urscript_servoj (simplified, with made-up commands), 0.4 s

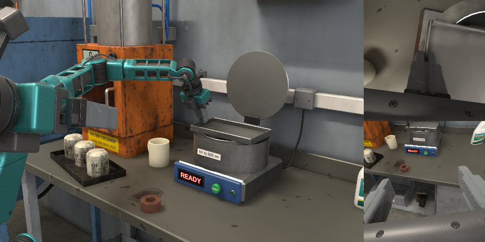R joints 59 34 -10 111 -70 87 -23, 400 -108 1290, 8 94 -32, 99 -5 11, 94. L joints 38 101 -39 83 -105 74 58, 349 713 1080, 18 46 -87, 93 -36 0, 4. Torso joints 243. Camera 687 -510 1418, -31 91 -26, 95 33 1
right: servoj([1.0315, 0.5990, -0.1783, 1.9322, -1.2212, 1.5158, -0.3932])
right: rq_move(0)
left: servoj([0.6601, 1.7713, -0.6869, 1.4458, -1.8413, 1.2859, 1.0101])
left: rq_move(245)
set_torso([0.243])

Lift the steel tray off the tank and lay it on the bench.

right: servoj([1.0306, 0.5999, -0.1768, 1.9330, -1.2201, 1.5160, -0.3933])
left: servoj([0.6639, 1.7768, -0.6748, 1.4484, -1.8376, 1.3005, 1.0040])
left: rq_move(255)
